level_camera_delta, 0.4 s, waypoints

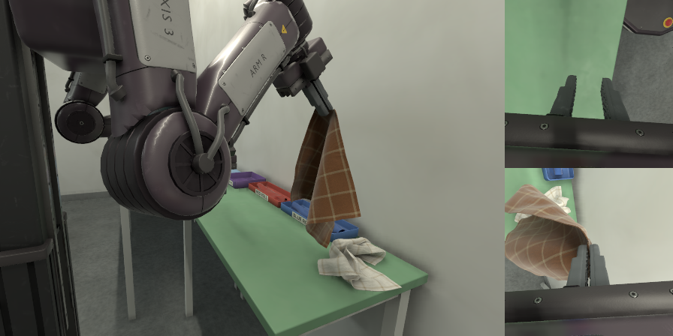R 147 -16 544, 61 74 30, 67 -68 31, 3. L -103 253 813, 0 100 0, -90 0 -43, 30. Base. Camera 365, 1 21 98, 100 -3 0

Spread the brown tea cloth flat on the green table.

R501497501500500499497 L500500500500500500500 B500501500
